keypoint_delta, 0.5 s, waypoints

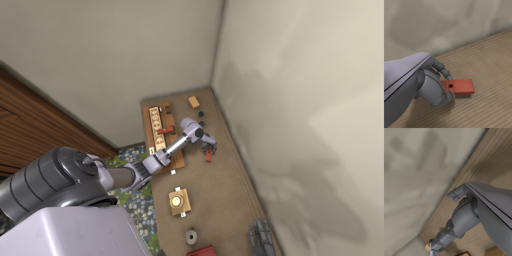R 260 650 -68, -5 8 100, 47 88 -5, 96, tips 15 -12 123, 26 105 124, 5 106 125, -16 106 122, -40 102 103. L 98 821 263, 3 91 -42, -98 -5 -18, 11, tips 12 -28 124, 22 -65 125, 5 -44 63, -12 -42 57, -28 -39 51. Base. Head 50 63. Camera 1651, 0 89 45, 100 0 0

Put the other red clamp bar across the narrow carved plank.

R500500500t500500500i500500500 L431474546543500502518498509t510465485i497533484m500498499r500500500l500500500 B500500500
